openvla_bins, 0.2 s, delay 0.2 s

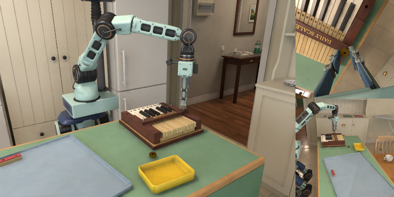R 166 7 1037, -1 94 33, 26 -31 91, 27. Base. Camera 472, 0 -95 -32

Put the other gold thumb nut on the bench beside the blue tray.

84 129 117 127 176 144 32 128 128 128
